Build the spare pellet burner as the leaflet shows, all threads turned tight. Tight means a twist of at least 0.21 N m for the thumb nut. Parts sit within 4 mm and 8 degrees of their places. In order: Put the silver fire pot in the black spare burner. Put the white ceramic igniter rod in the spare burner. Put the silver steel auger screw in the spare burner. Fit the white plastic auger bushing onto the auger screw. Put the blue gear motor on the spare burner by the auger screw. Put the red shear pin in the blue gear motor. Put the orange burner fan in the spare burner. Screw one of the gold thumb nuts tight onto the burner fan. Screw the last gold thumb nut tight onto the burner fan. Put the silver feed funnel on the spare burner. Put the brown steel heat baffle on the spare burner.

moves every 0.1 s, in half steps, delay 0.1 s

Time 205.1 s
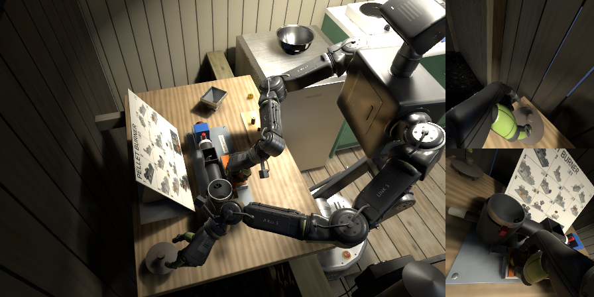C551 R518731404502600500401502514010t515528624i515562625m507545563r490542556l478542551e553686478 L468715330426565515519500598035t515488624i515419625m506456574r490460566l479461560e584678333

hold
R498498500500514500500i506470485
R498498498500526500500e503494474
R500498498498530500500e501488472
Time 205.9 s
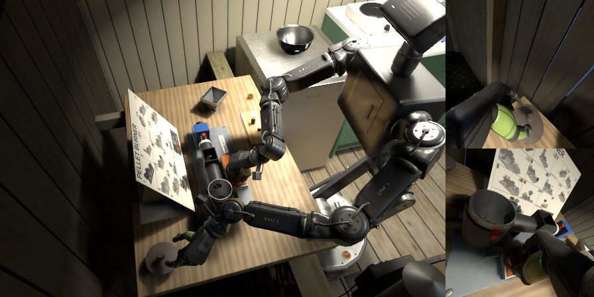C551 R519731405502600500407502537008t516529624i516560624m507545562r490542556l478542551e554684472 L468715330426565515519500598035t515488624i515419625m506456574r490460566l479461560e584678333

hold
R502498502500500500500
hold
R498498498i505473487
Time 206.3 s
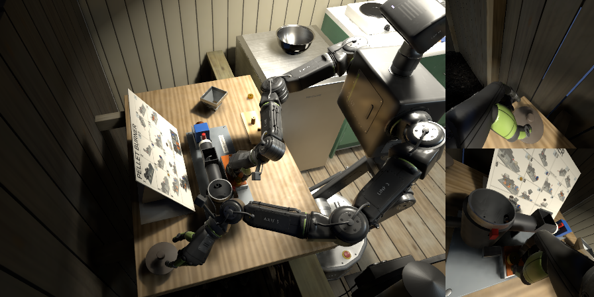C551 R519732406503600501407502537006t516531623i516559623m507545562r490542556l478542551e553684473 L468715330426565515519500598035t515488624i515419625m506456574r490460566l479461560e584678333

hold
Rt507530487i504477490
R497496494498500502500t503513496i501490496
R493496493t500499500i499500500e496488498
R493496493498498502500t500497500i499502500e496488498
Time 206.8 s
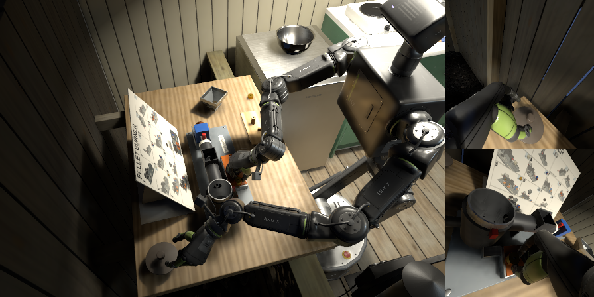C551 R519731406502600500407502537009t514529624i516560624m507545562r490542556l478542551e553683472 L468715330426565515519500598035t515488624i515419625m506456574r490460566l479461560e584679333

R496496496498498502500t502497500i500504500e498494498
Rt503494500i500510501m500499504r500500503l500499503
Rt503495500i499512501m500500505r500499504
Rt502496500i499508501m500498507r500497504l501498506
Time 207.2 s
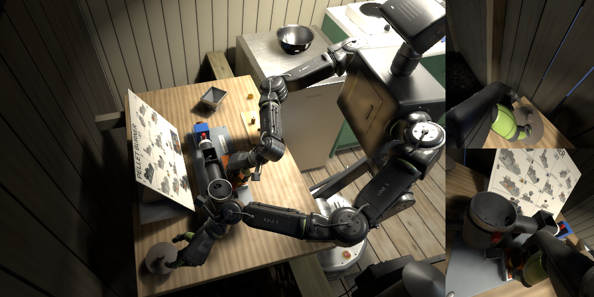C551 R518731404502600499407502536020t515522624i515570625m507545566r490542559l478541553e553683472 L468715330426565515519499598035t515488624i515419625m506456574r490460566l479461560e584678333

Rt500499500i499502500m499499507r500498505l500499503
Ri500499500m499499506r499500504l500500503
Rt499501500r500500504l500500502e496490498
R502498500500490500500m500500502r500500502
